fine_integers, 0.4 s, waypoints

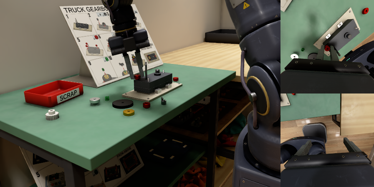R 266 -276 217, 0 0 -100, 0 -100 0, 110. L 489 86 67, -15 -14 -98, -70 -68 20, 19. Camera -22 703 263, 60 -74 -31, -78 -62 -3
26625,-27621,21726,-31410,-3,32,11000,48924,8573,6696,27190,-11492,-1180,1863

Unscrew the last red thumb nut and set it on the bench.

26623,-27609,21733,-31415,-2,15,11000,48926,8520,6624,26243,-13334,-1038,3363
